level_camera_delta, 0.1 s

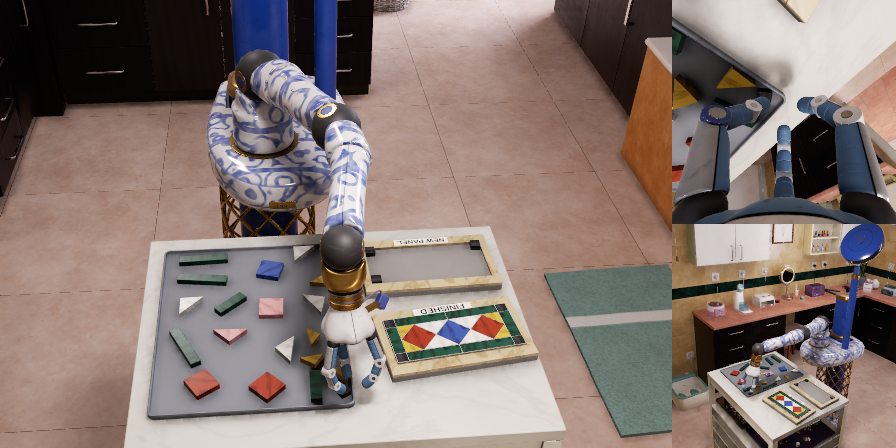R 40 1124 1020, 8 96 -26, 28 -27 -92, 36, tips 0 -26 146, 22 13 147, -23 13 147. Base. Camera 2001, 1 61 79, 100 -1 0

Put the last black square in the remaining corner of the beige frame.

R494506491496503499501i500500501m500500500 B500500500
